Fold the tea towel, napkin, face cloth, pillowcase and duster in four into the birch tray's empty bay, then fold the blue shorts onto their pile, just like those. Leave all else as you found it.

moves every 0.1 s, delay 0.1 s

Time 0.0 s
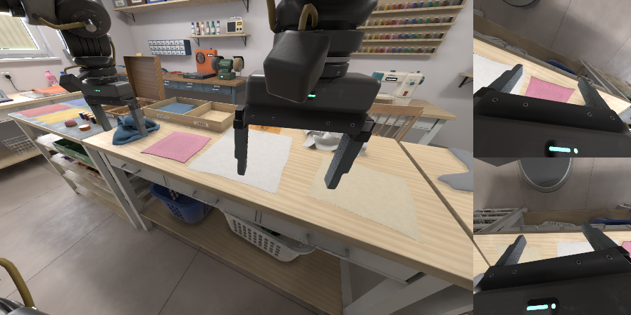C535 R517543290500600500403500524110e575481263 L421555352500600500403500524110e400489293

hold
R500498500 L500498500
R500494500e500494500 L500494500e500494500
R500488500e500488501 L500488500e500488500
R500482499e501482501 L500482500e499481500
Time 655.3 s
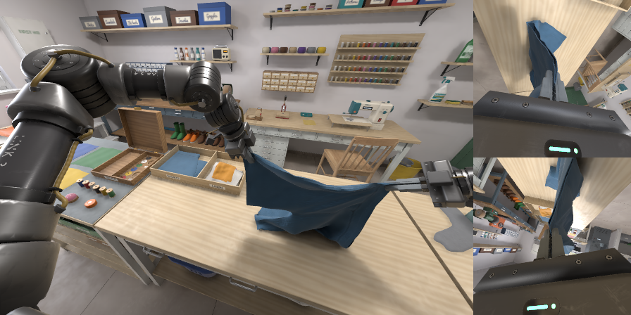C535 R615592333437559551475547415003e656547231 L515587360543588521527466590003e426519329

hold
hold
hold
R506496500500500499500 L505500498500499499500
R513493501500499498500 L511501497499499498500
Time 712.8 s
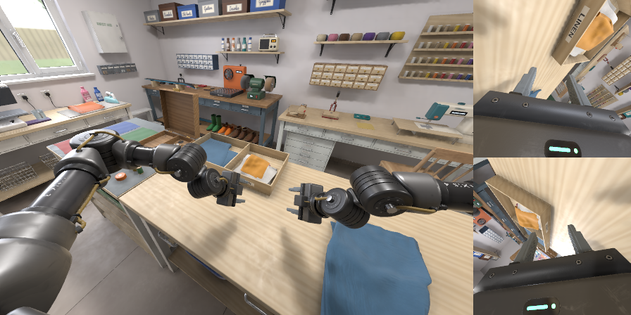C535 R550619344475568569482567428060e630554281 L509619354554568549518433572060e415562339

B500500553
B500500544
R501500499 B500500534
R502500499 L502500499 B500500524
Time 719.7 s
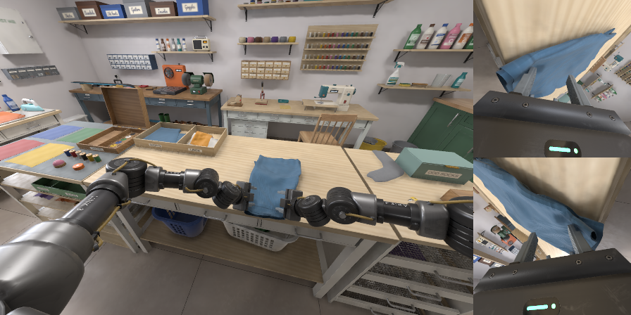C535 R548645364475564572483571431060e621577288 L522645371554565554516430569060e420584336

R499502494 L499501495
R499502493 L499502495
R498502493 L499502495
R498502493 L499501495
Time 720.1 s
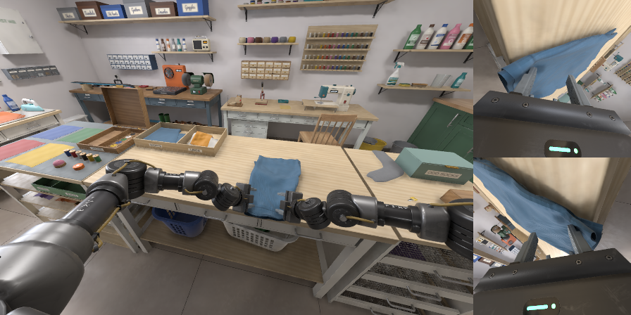C535 R548646362475564573483571432060e622578288 L521646369554564554516429569059e420585336

R498502493 L499501495
R499501493 L499500495
R499495495500500499500 L499495496501500500500
R500488497501500499500 L499488498502500500500
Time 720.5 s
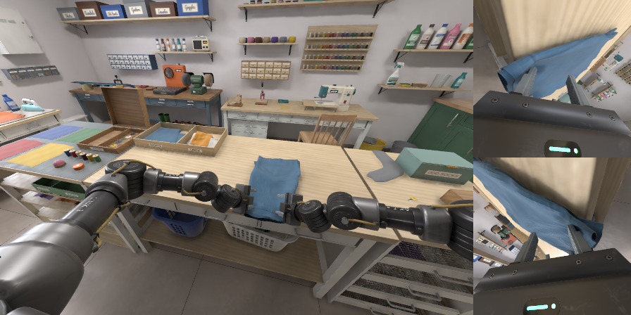C535 R547646360475564573483571432060e622578288 L521646368554564554516429569059e419585336

R499482499502499499500 L499482500502500500500
R500481499503500500500e503487500 L499480499502500500500
R500481499503500500500 L500481499503500499500
R500483497503500499500 L500483497503500499500
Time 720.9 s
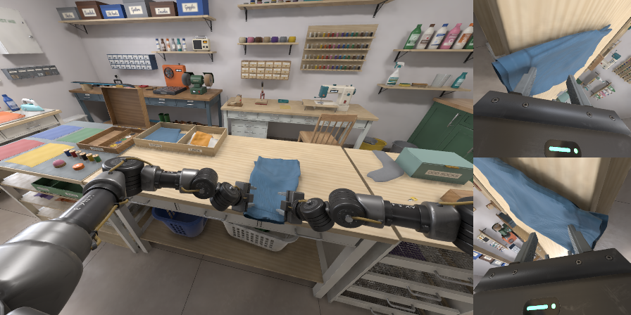C535 R547640359476563574484573433060e623575287 L520640367554563555516428567060e419582336

R498490488504500499500 L496490488505500499500
R497497477506500499500 L492497477507500499500e488506497
R497503470508500498500 L489503469508500498500
R497502469509500498500 L490502468508500498500
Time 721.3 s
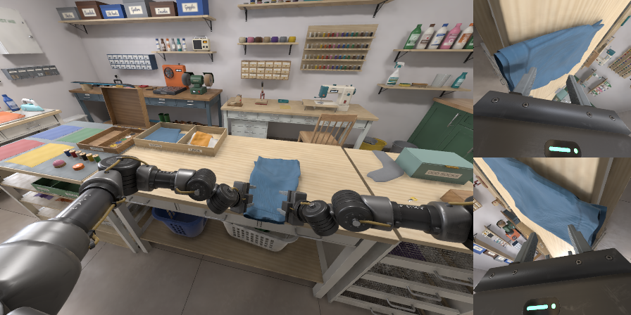C535 R546636353477557578485578439060e626576284 L519636361556557560514422561060e415583335

R497502471508500498500 L491503470507500498500
R496503473507500499500 L491503472507501498500
R498509479506500499500e506548476 L493509479506500498500e485548476
R499518488505500499500e500552476 L495518488505500499500e492551475
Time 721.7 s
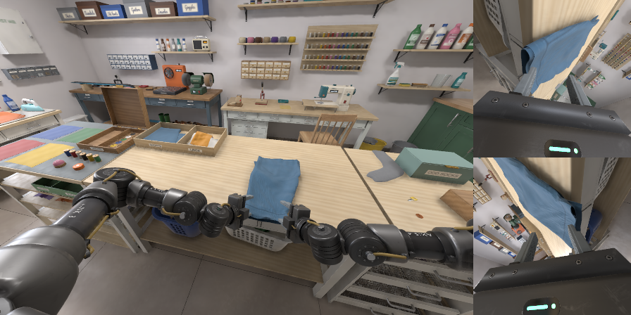C535 R545637342478550584488584447060e629590277 L515637349558550565513416553060e408597329

R501525495 L497525496
R500528498503500500500 L499527499503500499500
R500521499503500500500 L499522499503499499500
R500511499
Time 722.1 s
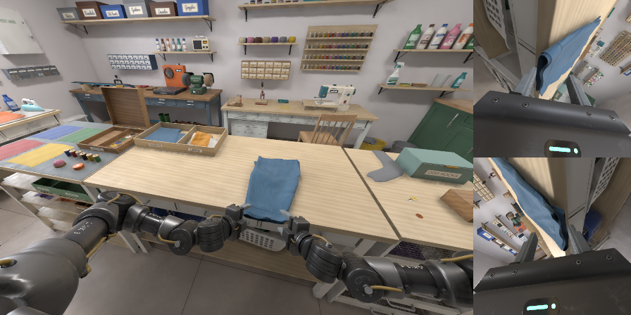C535 R545645340478547586488586450060e628602272 L514645347558547567512414550060e408608323

L500502500501500500500
hold
hold
hold
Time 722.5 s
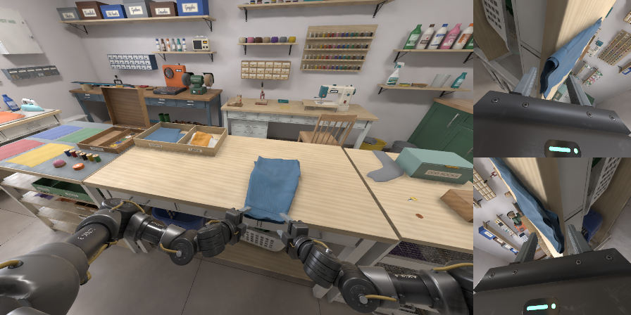C535 R545648339478546586489587451060e627606271 L513648347558546568512413549060e409612321

R499501502500500500506 L501501502500500500506e500503503
R499503505500500500512 L503502504500500500512
R499504507 L504504505
R499503508500500500506 L504503506500500500516
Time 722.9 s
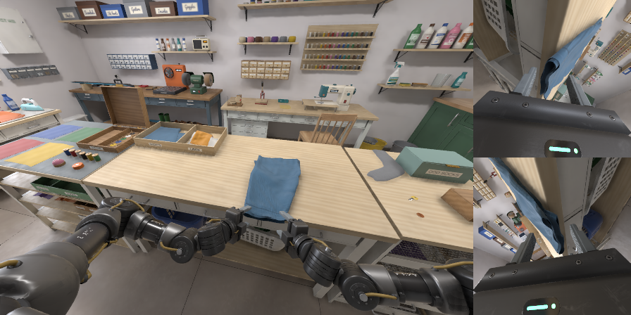C535 R545647340478546586489587451072e627605272 L514647348558546568512414549062e409611322

R498504506 L503505505
R499504506 L503503506
R500502508 L503502508
R502501512 L503501512
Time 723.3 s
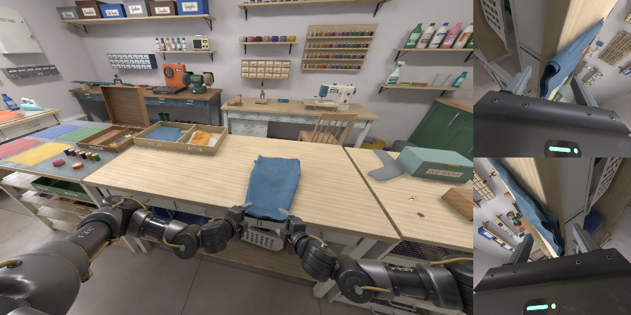C535 R544648343478546586489587451078e626604273 L515649350558546568512413549078e410610323

R503500514 L503500513
R504500514 L503500514
R504500513 L503500514
R503499512500500500495 L502500512500500500495
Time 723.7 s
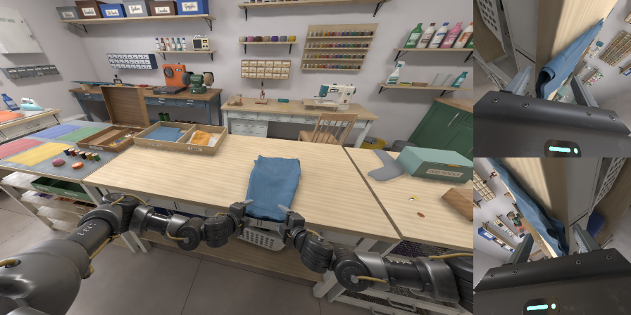C535 R545649348478546586489587451078e626602274 L517649355557546568512413549078e410608324

R502498507 L501498507e501493504
R500496502500500500490 L500495502500500500490
R500495499 L500494499
R500494499500500500490 L500495498500500500490
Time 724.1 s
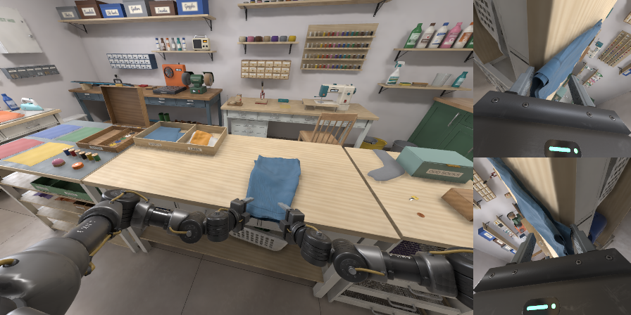C535 R546648351478546586489587451068e626601275 L517648358558546568511413549068e411606325

R500497499
R499500498500500500491 L500500499500500500491
R499503498e499499502 L499503499
R499502498500500500491e499499502 L499503498500500500491
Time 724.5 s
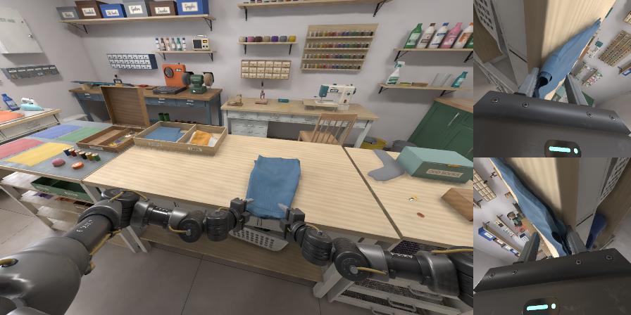C535 R546647351478546586489587451049e626600275 L517647358558546568511413549049e411605326

R500502499 L499503498
R500503498500500500491 L500502498500500500491
R500503498 L500502498
R500502498500500500491 L500502498500500500491
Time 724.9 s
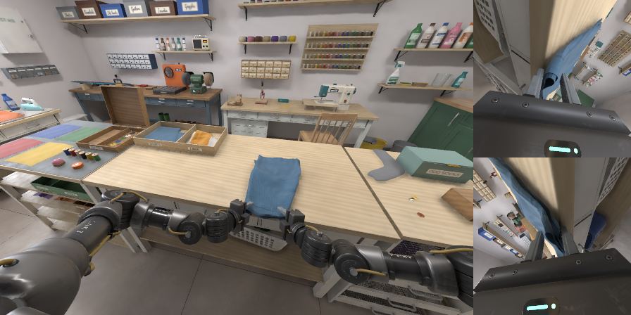C535 R546648350478546586489587451031e626600275 L517648357558546568511413549031e411606325

R499502498 L499503497
R499503497500500500490 L499503497500500500490
R499503497500500500490 L499503498500500500490
R499502498 L500502498
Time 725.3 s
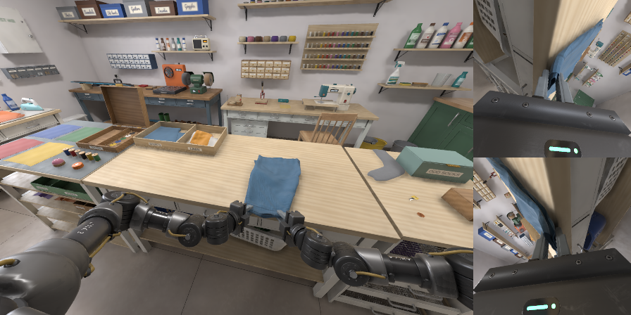C535 R546649349478546586489587451012e626602275 L517649356558546568511414549012e410607324

R500501499
R500501499 L500500499
hold
R500500499500500500497 L500500500500500500497
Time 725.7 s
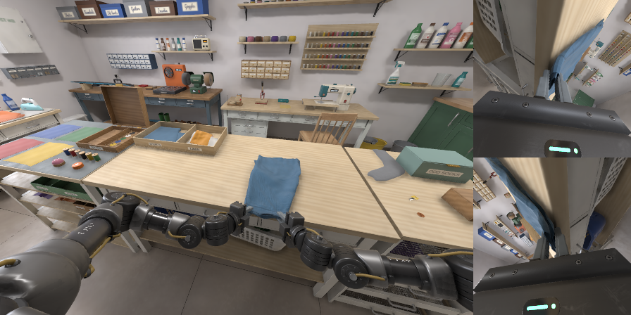C535 R545650349478546586489587451012e626602274 L517650355558546568512414549012e411608324

hold
L500500499
hold
hold
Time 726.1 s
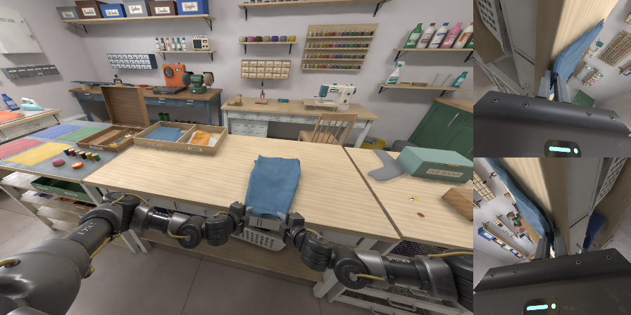C535 R545650349478546586489587451009e626602274 L517650355558546568512413549009e411608324

hold
R500500500500500500497 L499500500500500500497
R499501499
hold
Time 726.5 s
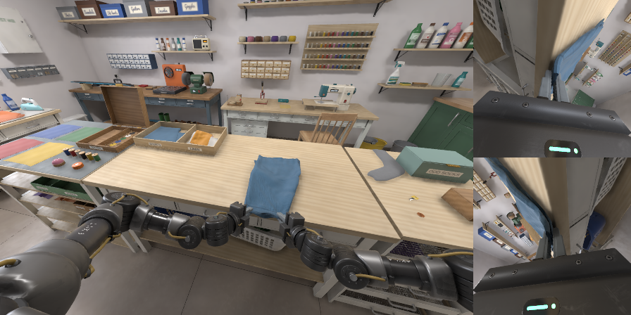C535 R546650349478546586488587451006e626602274 L517650355558546568512414549006e411608324

hold
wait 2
L500501499
hold
hold
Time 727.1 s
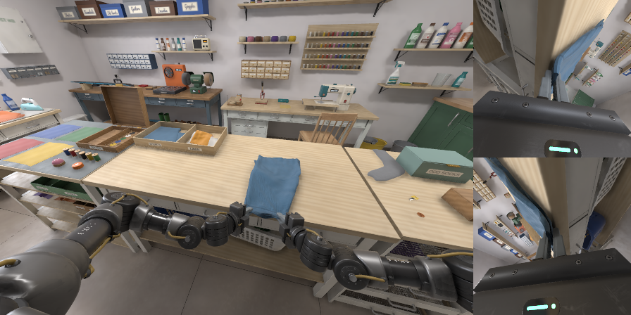C535 R545650348478545586488587452006e625602274 L517650355558546568512413549006e410608324

hold
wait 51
R499493497496500501500 L500493497496500501500
R498486494492500502500 L500486494492500501500
R498481493490500502500 L499481493490500502500
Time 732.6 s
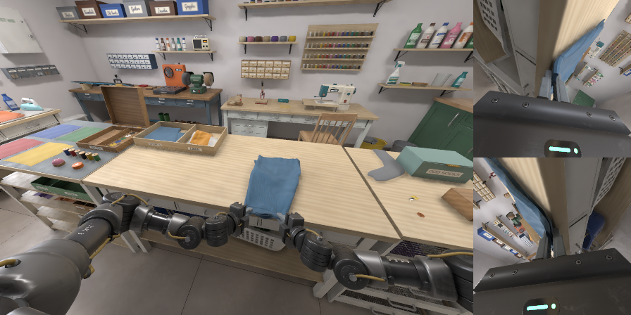C535 R545649348478547586488586450006e626601275 L517649355557547567512414550006e410607324

R499482493490500502500 L498482493490500502500e503471515
R499480491491500502500 L497480491491500502500
R499481489492500501500 L497480489492500502500
R498481487492500501500 L497480488493500502500
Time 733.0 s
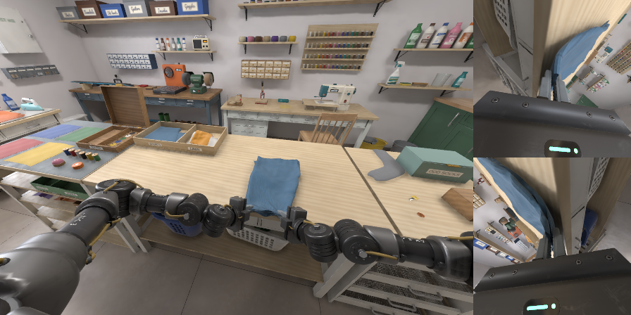C535 R544642345477556579485579440006e628590278 L516642352556556560513422561006e411597330

R497481487492500501500 L497481488493500502500
R498480487492500501500 L497481487492501503500
R498481487492500501500e491460517 L497480487492500503500
R498481488492500501500e490461514 L497480488492500502500
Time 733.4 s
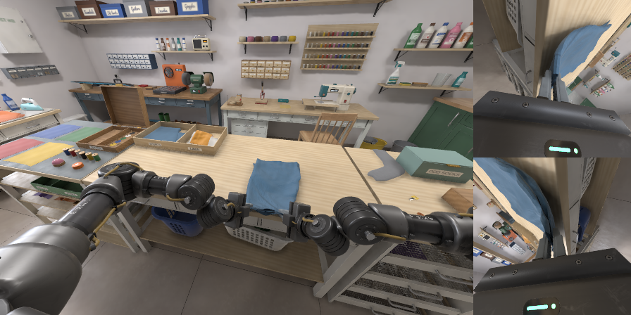C535 R543634340475563573484572433006e626577285 L515634347555563555515428568006e417585335

R497481487493500501500e491464512 L497481487493500502500
R497480487493500501500e492465509 L497481487493500502500
R497480487493500501500 L497480487493500502500
R497482486493500502500 L497482486493500502500e509461504
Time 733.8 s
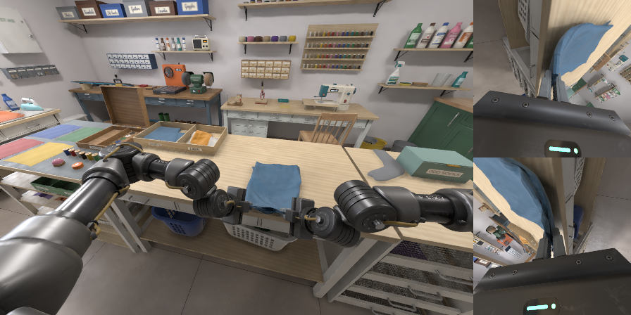C535 R542626335474569567483565426006e622563289 L514626342554569548517435574006e423570339

R497484484493500502500 L497484484493500502500e509459502
R497485482493500501500 L496486482493500502500e508462500
R496485482493500501500 L496485482493500502500e505464498
R495486482493500501500 L495485482493500502500e505463496
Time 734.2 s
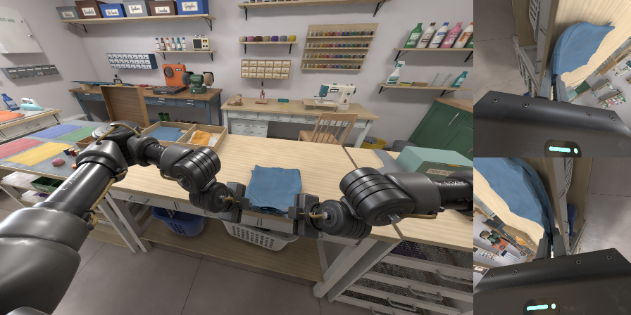C535 R541619329472575560481558420006e620552290 L512619336552575542518443580006e426556340

R495485483493500501500 L496485482493500502500e503468496
R496485482493500501500 L496485482493500502500e500474496
R497485482493500501500 L497485482493500501500e500478495
R497485482493500502500 L496485482493500501500e498480495
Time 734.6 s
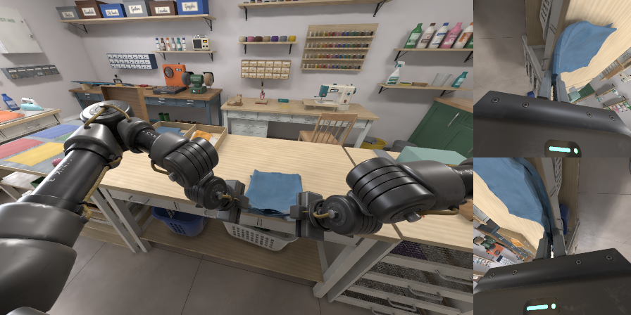C535 R539613323471579553480550415006e618543290 L511613329550580535520451585006e427543338

R496485483493500502500 L496485482493500502500
R496485482493500501500 L496485482493501502500
R496486483494500501500 L497486484494501502500
R497490489496500501500 L497491489496500501500
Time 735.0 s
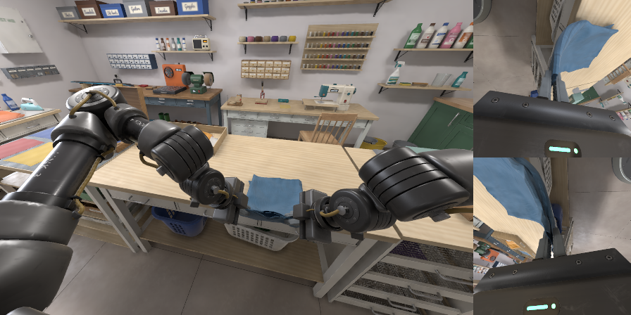C535 R538608316469583546479541411006e618535288 L509608322548583527521459589006e427535336

hold
hold
hold
hold
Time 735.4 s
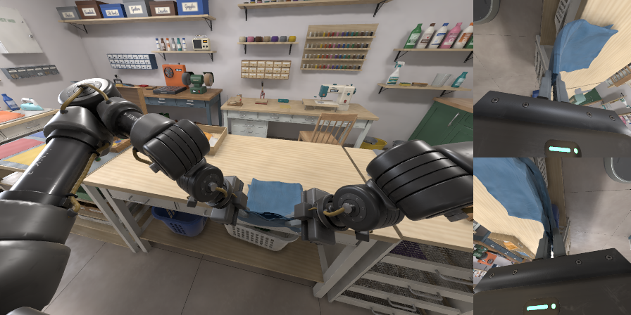C535 R537605313468585543479538410006e618532287 L508605320547585524521462590006e427532335

hold
L500499499
hold
L500499500
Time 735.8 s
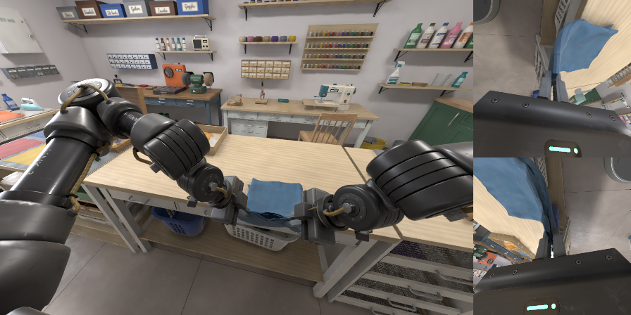C535 R537605313468585543479538410006e618532287 L508605320547585524521462590006e427532335

hold
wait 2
R501489507 L501490507
R503480515501500500500 L503480514501500499500
R504474519 L504474519
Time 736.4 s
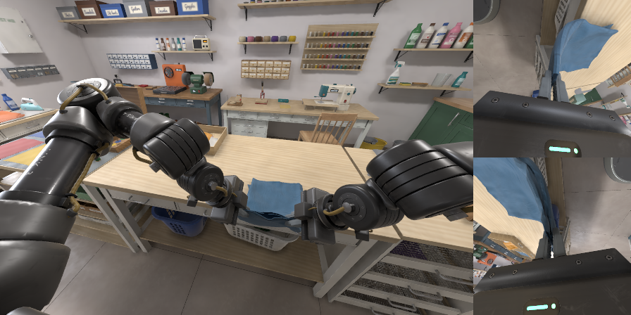C535 R537603315468584543479538410006e619531285 L509603321547585524521462590006e424531334

R504475518501500499500 L504475519501500500500
R504474519502500499500 L504474520502500500500
R504475519 L505475519
R505475520502500500500 L505474519502500499500
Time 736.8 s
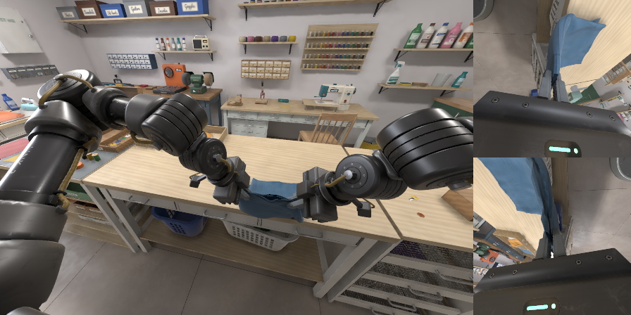C535 R539594321469584544479540411006e620527283 L510594328548584526521461590006e422528333

R505474520 L504475519
R504474519502500500500 L504475519502500499500
R504475519e498487494 L504475520e498488494
R504476519503500499500 L504475520503500499500
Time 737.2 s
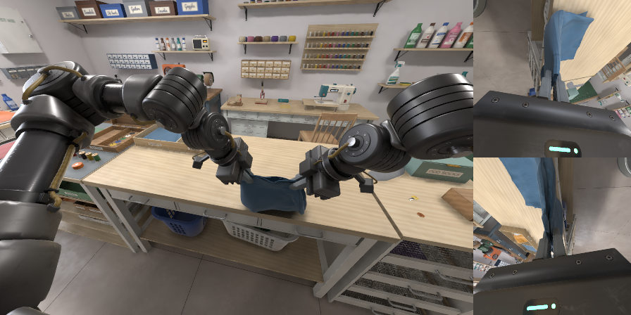C535 R541583330469583546479542412006e620523280 L512583337549583528521458588006e419523330

R504476519505500499500 L504476519504500499500
R504477518505500499500 L504477518505500499500
R504476519505501499500 L504477519505500499500
R504477519505501499500 L504477519505500499500
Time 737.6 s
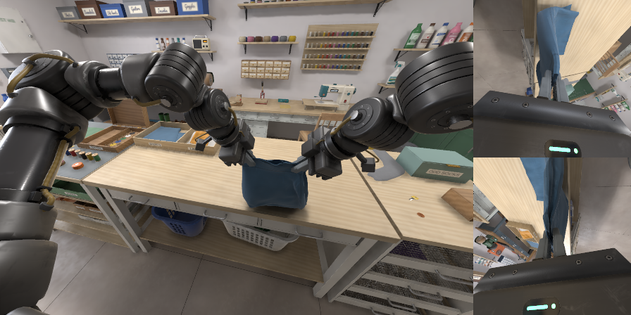C535 R543575337470581550480546414006e620520279 L514575344549581531520454587006e420521329

R504477519505500499500 L504477519506499499500
R505477519505500499500 L504478519506499499500
R505477519506500499500 L505477519505500499500
R505477519506500499500 L505477519505500499490
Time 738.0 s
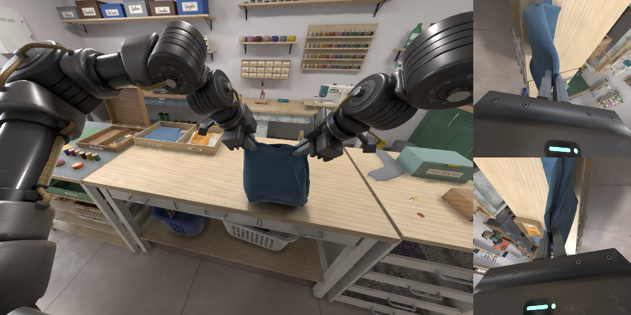C535 R545565346471578556480552417006e618516278 L516565353550578538519447583006e421517327

R504478518505500499500 L504479518505500499500
R502485512503500499500 L502486512
L500493505502500499500
R500499500
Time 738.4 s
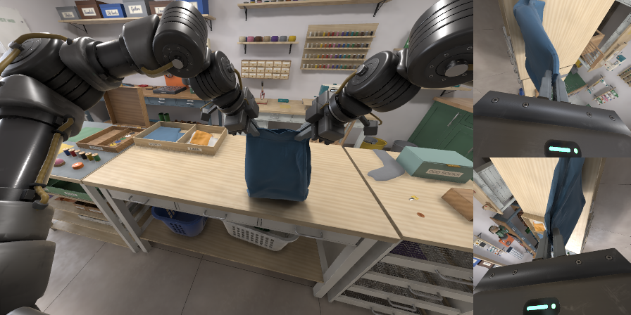C535 R546558352472575560481557420006e616515278 L517558358551575541519443580005e422515326

hold
hold
hold
hold
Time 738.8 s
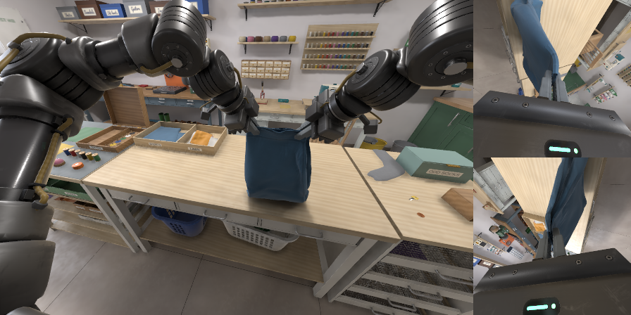C535 R546558352472575560481557420006e616515278 L517558359552575542518442580005e422515327

hold
B502500500
B511500501
B526500502
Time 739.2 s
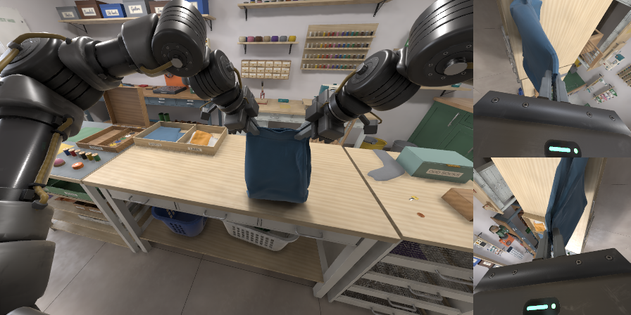C535 R546558352472575560481557420006e616515278 L517558359552575542518442580005e422515327

B540500503
B549500504
B551500504
B543500504
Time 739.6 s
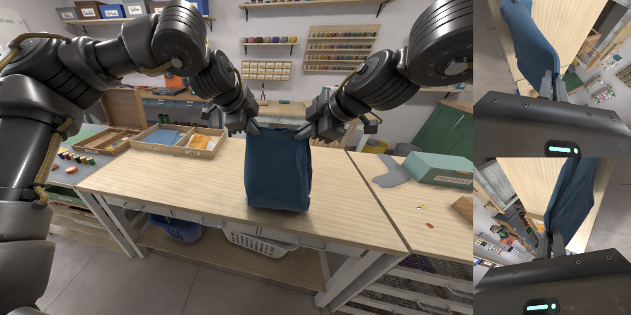C535 R546558352472575560481557420006e617515280 L517558359552575542518443580005e422515329

B529500503
B513500501
L498495490
hold
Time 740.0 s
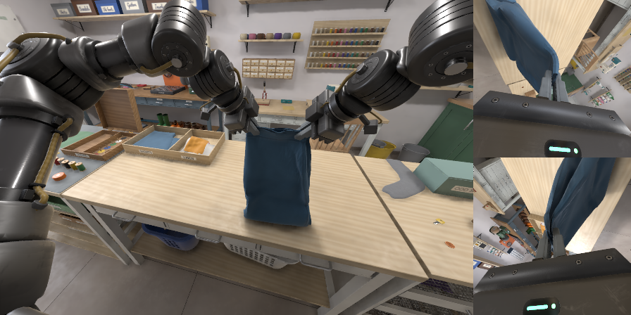C535 R546559351472575559481556420006e615514275 L517559358552575541519443580005e421515323

hold
hold
hold
hold
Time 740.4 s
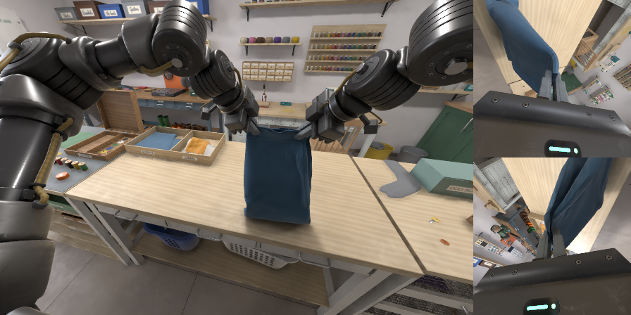C535 R546557352472575560481558420006e616515279 L517557359552574542518442579005e422515328

hold
hold
hold
hold
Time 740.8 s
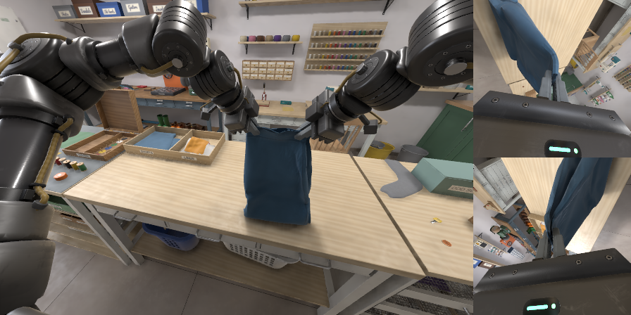C535 R546558352472575560481557420006e616515278 L517558359552575542518442580005e422515327

hold
hold
hold
hold
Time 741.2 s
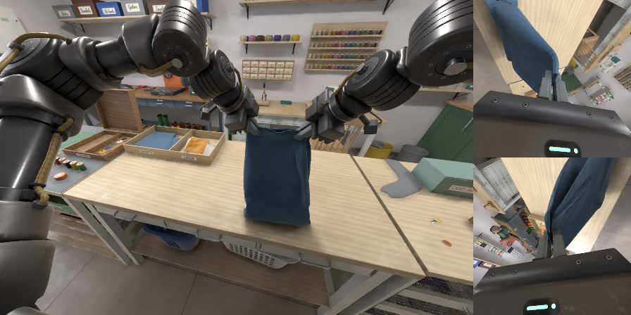C535 R546558352472575560481557420006e616515277 L517558359552575542519443580005e422515326

hold
hold
R502490506503500499500 L502490506503500499500
R504480511505500499500 L504480512505500499500
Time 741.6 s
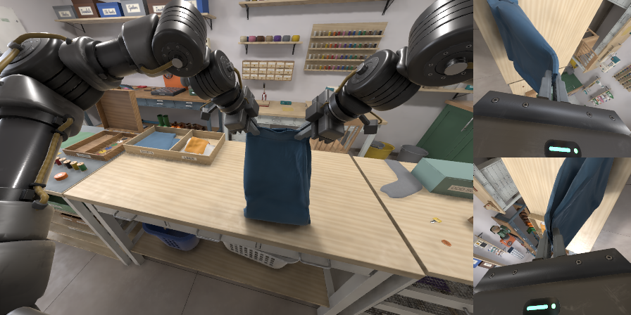C535 R546558352472575560481557420006e616514278 L517558359552575542518442580005e422515326

R505474514507500499500 L506474514507501499500
R506474514507501499500 L506474514507501499500
R506474515507501498500 L506475515507500498500
R505474516507501498500 L505474516507500498500
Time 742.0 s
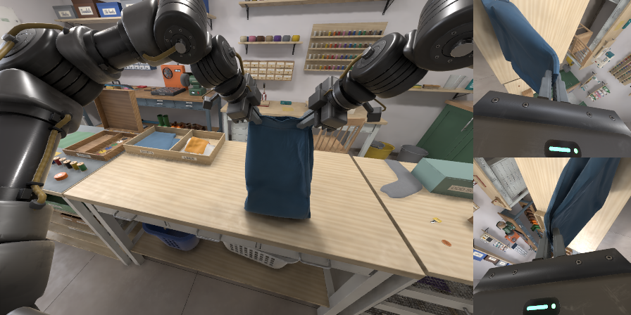C535 R548549357474571566482563425006e615512277 L519549364553571547518436575005e424512325

R505475515507500498500 L505474516507500498500
R505474515507500499500 L505474515507500498500
R505474514507501499500 L506475514507500498500
R505475514507501499500 L506476513507501499500
